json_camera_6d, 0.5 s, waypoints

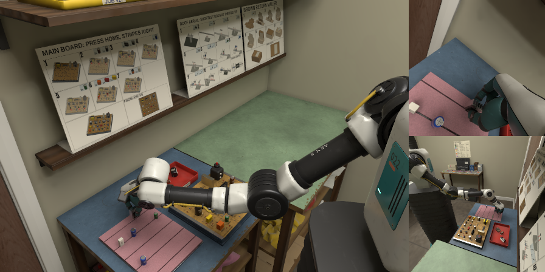R -228 243 977, 0 86 51, -78 -32 53, 4, tips 15 33 124, 16 59 125, 7 44 68, -9 40 59, -21 39 54. Base. Camera 735, 1 -86 -52
{"arm": {"position": [-0.228, 0.243, 0.977], "rotation": [-0.621, 0.401, -0.673, -0.784, -0.321, 0.532], "gripper": 0.004, "thumb": [0.015, 0.033, 0.124], "index": [0.016, 0.059, 0.125], "middle": [0.007, 0.044, 0.068], "ring": [-0.009, 0.040, 0.059], "little": [-0.021, 0.039, 0.054]}, "base": [0.000, 0.000, 0.000]}

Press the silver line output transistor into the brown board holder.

{"arm": {"position": [-0.228, 0.239, 0.975], "rotation": [-0.627, 0.399, -0.669, -0.779, -0.327, 0.536], "gripper": 0.000, "thumb": [0.017, 0.048, 0.119], "index": [0.018, 0.044, 0.119], "middle": [0.007, 0.045, 0.062], "ring": [-0.010, 0.040, 0.058], "little": [-0.021, 0.041, 0.051]}, "base": [0.000, 0.000, 0.000]}
